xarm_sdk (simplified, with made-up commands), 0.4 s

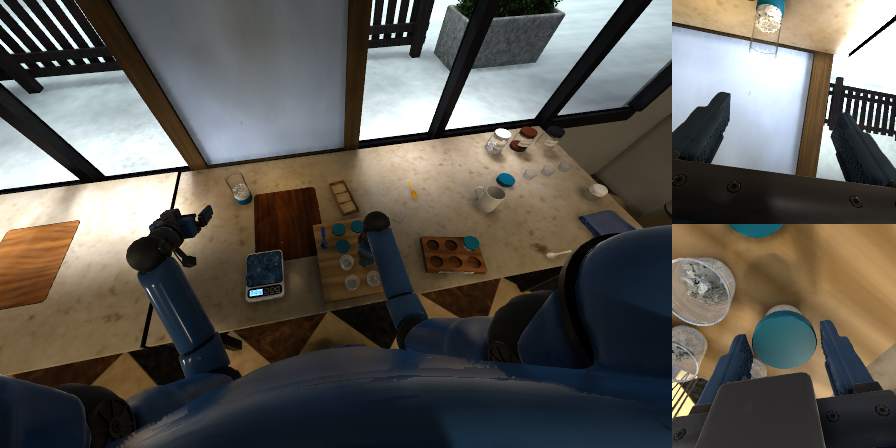R 461 -201 62, 0 0 -100, 71 -71 0, 65. L 576 330 312, 85 0 -53, 0 100 0, 94. Base. Head -10 57. Camera 99 -13 894, 53 -10 -84, -18 -98 0
right.set_servo_cartesian([460.9, -200.8, 62.0, -180.0, 0.3, 45.0])
right.set_gripper_position(590)
left.set_servo_cartesian([575.8, 329.6, 312.5, -179.7, 58.0, -179.5])
left.set_gripper_position(850)
base.move(0.0, 0.0, 0.0)
head.move(-10.3, 57.4)

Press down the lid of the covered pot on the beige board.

right.set_servo_cartesian([460.6, -200.6, 71.0, -180.0, 0.2, 45.0])
left.set_servo_cartesian([575.8, 329.7, 312.4, -179.7, 58.0, -179.5])
head.move(-10.3, 57.3)
